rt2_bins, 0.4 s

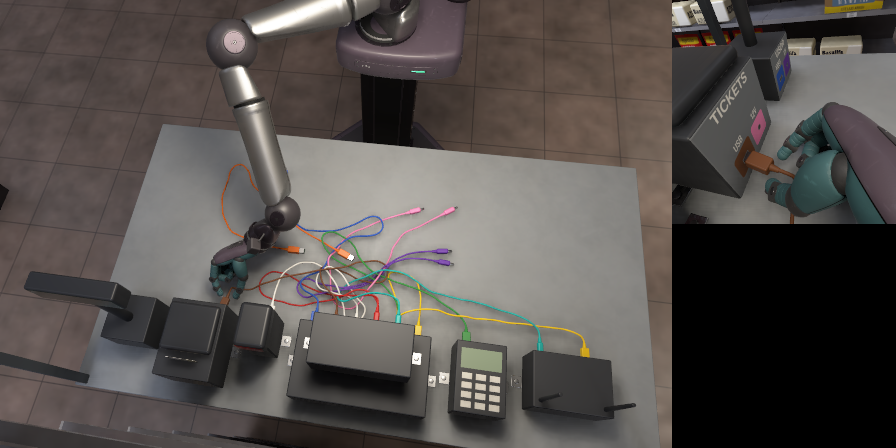R 676 -276 834, 71 -2 -71, -3 -100 0, 11, tips 15 29 124, 15 66 125, 6 44 74, -10 40 66, -22 39 60. Base. Camera 942 98 1950, -38 -13 -91, -17 98 -7

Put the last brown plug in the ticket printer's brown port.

0 128 128 128 128 128 128 249 128 133 128 128 122 128 128 128 128 128 128 128 128 128 128 128 128 128
